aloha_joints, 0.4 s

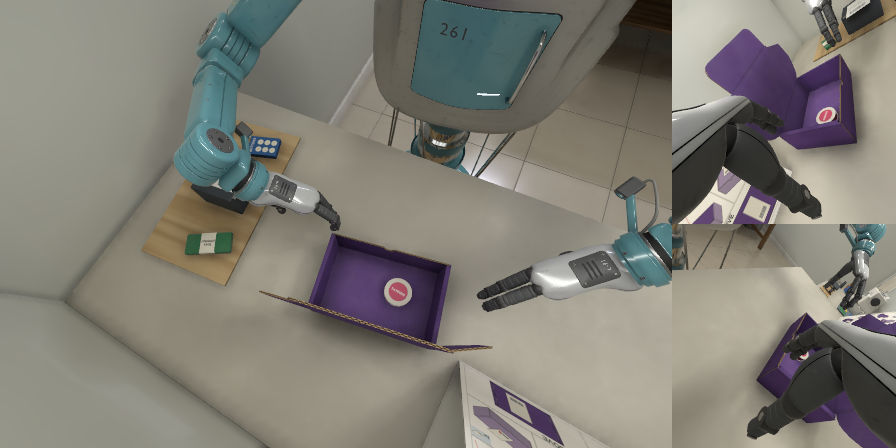R joints 50 44 -40 94 92 -85 -61, 461 -209 123, 0 2 -100, -8 100 2, 96, tips 16 -9 124, 21 102 125, 4 102 126. L joints 65 60 -68 115 73 -43 0, 483 168 155, 11 -14 -98, -60 78 -18, 96, tips 15 12 123, 21 -106 124, 4 -106 126. Torso joints 301. Base. Camera 641 -24 657, -31 -22 -93, -35 93 -10
[1.127, 1.051, -1.185, 2.013, 1.281, -0.751, -0.008, 1.00, 0.015, 0.012, 0.123, 0.021, -0.106, 0.124, 0.004, -0.106, 0.126, 0.876, 0.769, -0.693, 1.643, 1.600, -1.484, -1.056, 1.00, 0.016, -0.009, 0.124, 0.021, 0.102, 0.125, 0.004, 0.102, 0.126, 0.301, 0.000, 0.000, 0.000]

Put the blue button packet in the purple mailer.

[1.129, 1.051, -1.184, 2.014, 1.281, -0.753, -0.007, 1.00, 0.015, 0.012, 0.123, 0.021, -0.106, 0.124, 0.004, -0.106, 0.126, 0.620, 1.096, -0.577, 1.927, 1.753, -1.364, -1.102, 1.00, 0.016, -0.010, 0.124, 0.021, 0.102, 0.126, 0.004, 0.102, 0.126, 0.300, 0.000, 0.000, 0.000]
